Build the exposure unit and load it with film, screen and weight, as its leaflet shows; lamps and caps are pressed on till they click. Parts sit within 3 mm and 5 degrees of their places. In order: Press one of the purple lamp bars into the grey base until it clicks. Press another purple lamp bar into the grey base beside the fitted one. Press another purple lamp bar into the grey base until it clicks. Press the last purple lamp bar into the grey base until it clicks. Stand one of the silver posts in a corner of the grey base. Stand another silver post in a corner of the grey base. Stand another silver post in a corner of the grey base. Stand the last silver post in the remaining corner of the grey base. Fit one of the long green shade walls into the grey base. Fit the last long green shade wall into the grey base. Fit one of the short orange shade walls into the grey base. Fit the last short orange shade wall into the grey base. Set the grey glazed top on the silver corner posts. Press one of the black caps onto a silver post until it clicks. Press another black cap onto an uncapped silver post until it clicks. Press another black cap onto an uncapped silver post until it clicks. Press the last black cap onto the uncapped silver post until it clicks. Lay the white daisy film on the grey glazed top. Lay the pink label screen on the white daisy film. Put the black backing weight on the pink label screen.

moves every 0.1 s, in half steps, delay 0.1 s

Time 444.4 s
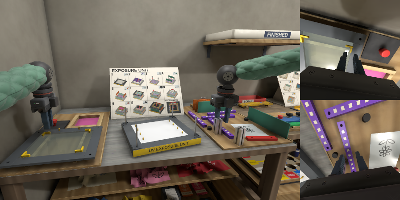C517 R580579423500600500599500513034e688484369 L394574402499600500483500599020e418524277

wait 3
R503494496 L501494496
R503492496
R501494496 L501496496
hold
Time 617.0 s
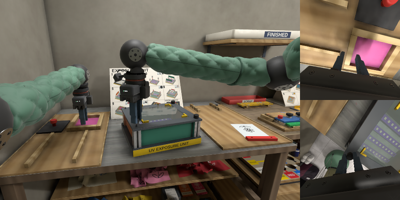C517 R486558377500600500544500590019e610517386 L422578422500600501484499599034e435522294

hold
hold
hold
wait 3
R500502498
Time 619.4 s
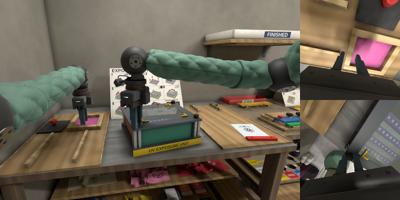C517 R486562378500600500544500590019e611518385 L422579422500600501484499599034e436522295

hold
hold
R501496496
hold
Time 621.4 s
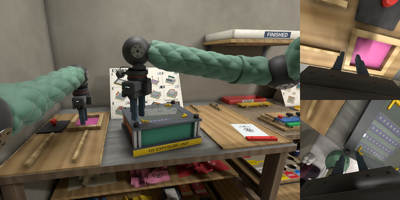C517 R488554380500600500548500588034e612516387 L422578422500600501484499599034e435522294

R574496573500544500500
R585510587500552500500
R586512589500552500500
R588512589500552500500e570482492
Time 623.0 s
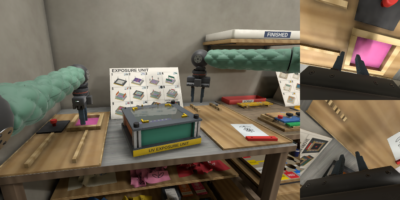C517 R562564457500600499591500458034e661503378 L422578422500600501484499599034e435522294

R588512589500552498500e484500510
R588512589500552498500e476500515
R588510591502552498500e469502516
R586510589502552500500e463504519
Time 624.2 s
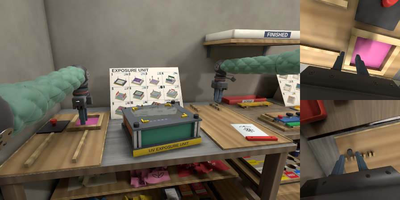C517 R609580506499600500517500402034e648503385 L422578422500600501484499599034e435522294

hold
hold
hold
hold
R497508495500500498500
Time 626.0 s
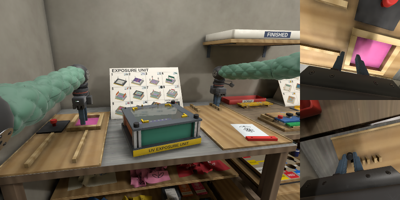C517 R608587506501600500518500402019e644505386 L422578422500600501484499599034e435522294

R501478496
R499462496e484484514
R489440490
R478424483
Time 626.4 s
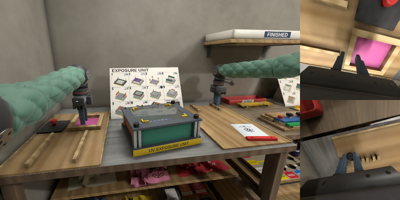C517 R608583506501600500518500402019e646503386 L422578422500600501484499599034e435522294

R450432467500494500500
R424450453500488500500
R401468441500484502500
R392478436498484502500e469516504
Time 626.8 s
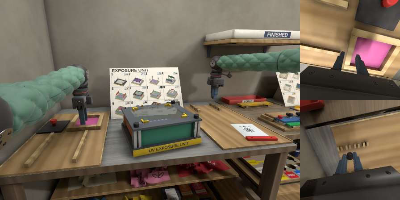C517 R595570498501600501524500403019e652502384 L422578422500600501484499599034e435522294

R389482431498486500500e463518505
R390480434500486500500e459520506
R388480433500484500500e454522508
R388480433500484500500e448522509
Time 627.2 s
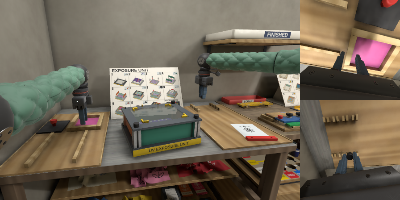C517 R574567486501600500533500406019e650505383 L422578422500600501484499599034e435522294

R387480431500484502500e442524510
R390480434498484502500e438522509
R390482434498484500500e434522511
R390482434500486500500e430522510
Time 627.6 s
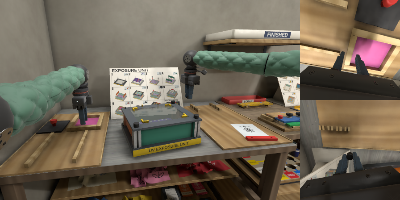C517 R547563470500600500546500411019e640510384 L422578422500600501484499599034e435522294

R388480433500486500500e426520510
R390480434500484500500e422518511
R387480431500484500500e416518510
R390480434500486500500e414516508
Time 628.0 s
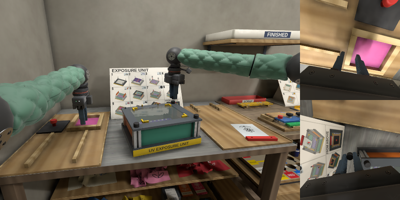C517 R526560458500600500554500416019e630512386 L422578422500600501484499599034e435522294

R390480434500484502500e410516505
R389482431500484502500e406514505
R390480434500486500500e404508504
R390480434500484500500e401506502
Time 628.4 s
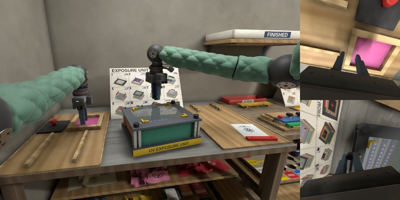C517 R499556443500600500565500424019e610516387 L422578422500600501484499599034e435522294

R392482434500484500500e401506500
R396482437500486500500e401504498
R415492447500488500500e416502494
R433500458500490502500
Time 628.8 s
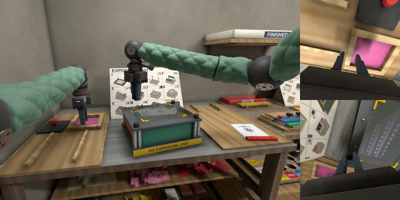C517 R479554431501600500572500430019e596517387 L422578422500600501484499599034e435522294

R465516477
R488524488
R497516493
R499504496
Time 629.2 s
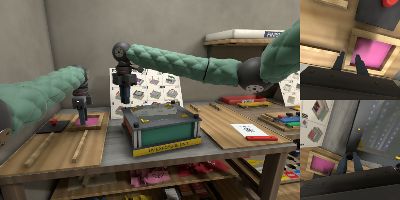C517 R470557425500600500575500434019e589519384 L422578422500600501484499599034e435522294

hold
hold
hold
hold
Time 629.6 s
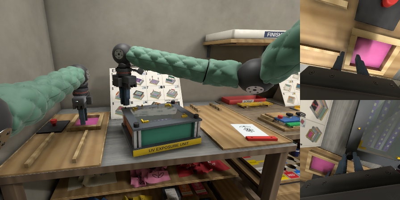C517 R469558425500600500575500434019e589519384 L422578422500600501484499599034e435522294

hold
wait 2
R501502496
R501508496
R501512496
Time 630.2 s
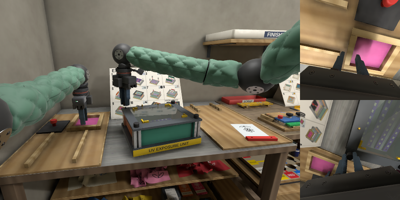C517 R469558425500600500575500434019e589519384 L422578422500600501484499599034e435522294

R500512498
R500508498
hold
hold
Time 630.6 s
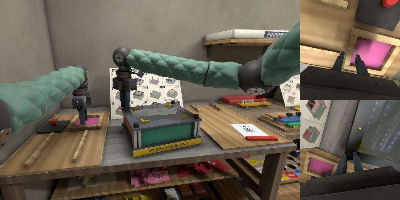C517 R469561425500600500575500434019e589520384 L422578422500600501484499599034e435522294

hold
R500504498
R500510498
R500516498
R500522498
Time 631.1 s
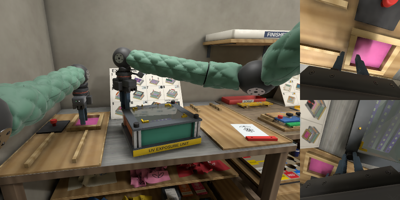C517 R469562425500600500575500434019e589520383 L422578422500600501484499599034e435522294

R500522498500500498500
hold
R500508498
R502496498
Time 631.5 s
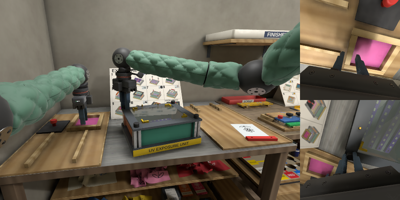C517 R469562425500600500575500434019e588520383 L422578422500600501484499599034e436522295

R502492498
hold
hold
R501494494500500500500
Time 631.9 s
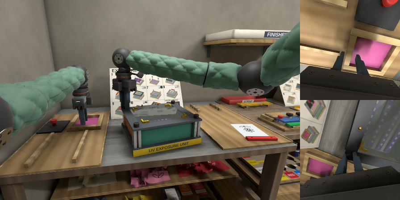C517 R469562425500600500575499434019e589521383 L422578422500600501484499599034e435522294

hold
hold
hold
R501494494500500500510
hold
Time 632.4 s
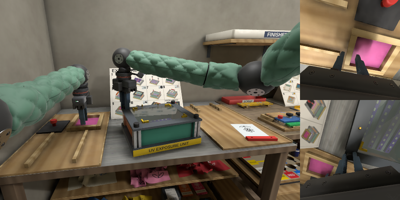C517 R469562425500600500575500434019e589521383 L422578422500600501484499599034e435522294

hold
hold
R500490498
R500476500
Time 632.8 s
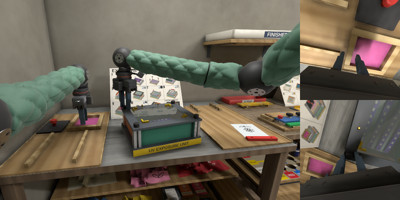C517 R470561424500600500575500434029e589521383 L422578422500600501484499599034e435522294

R510466499500502500505
R529464494500506500500
R556472488500510500500
R590488481500514498500
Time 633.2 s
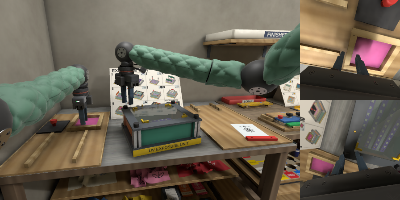C517 R476555424500600500572500431034e595520384 L422578422500600501484499599034e435522294

R613502476500518500500
R621506475500520500500e606514483
R623508475500522500500e608508481
R625510475500522498500e610504477
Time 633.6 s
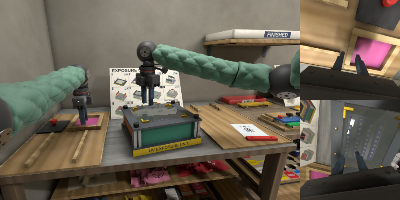C517 R498556420500600500563500422034e613523381 L422578422500600501484499599034e435522294

R625510476500522498500e609500471
R623508475500522500500e608494469
R625508474498522500500e612488466
R627508474498522500500e612480464
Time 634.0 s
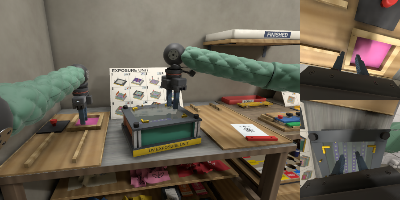C517 R529559414500600500547500412034e647522373 L422578422500600501484499599034e435522294

R625508474500522500500
R627508474500522498500
R623508475500520498500
R625508475500522500500
